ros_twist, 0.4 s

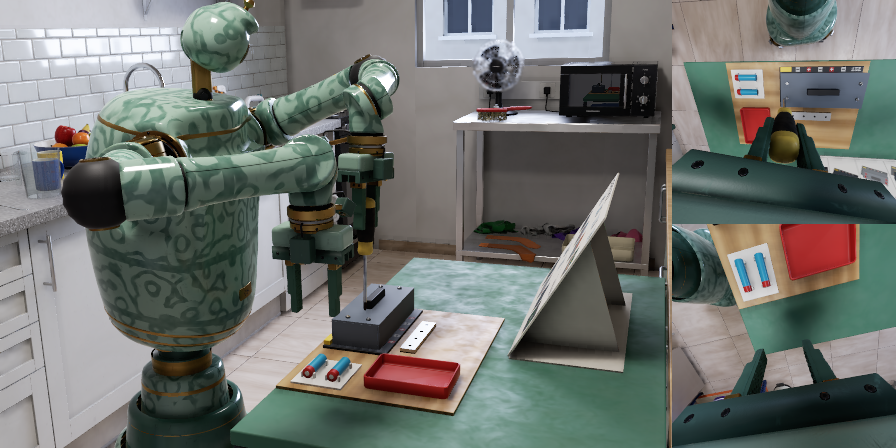R 417 -338 177, 0 1 -100, 99 -11 0, 50. L 430 -80 243, -2 -9 -100, 33 94 -9, 29. Base. Camera 768 -1375 568, -28 93 -24, 96 28 -3

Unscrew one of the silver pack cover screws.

right_twist: {linear: {x: 0.000, y: 0.000, z: 0.000}, angular: {x: 0.00, y: 0.00, z: 0.00}}
right_gripper: {position: 0.050}
left_twist: {linear: {x: -0.001, y: -0.015, z: -0.040}, angular: {x: 0.09, y: -0.05, z: -0.50}}
left_gripper: {position: 0.019}
cmd_vel: {linear: {x: 0.000, y: 0.000}, angular: {z: 0.000}}
